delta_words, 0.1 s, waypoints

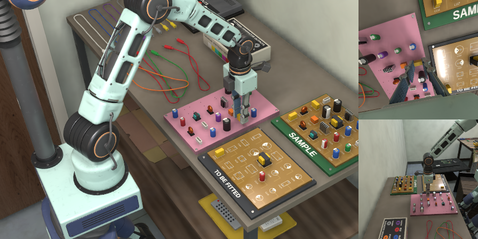R 97 1277 1374, 1 100 1, 51 0 -86, 25. Camera 1312, -5 68 73, 100 7 0

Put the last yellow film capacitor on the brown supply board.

R up 20 near 60 tipaway 0 close 8
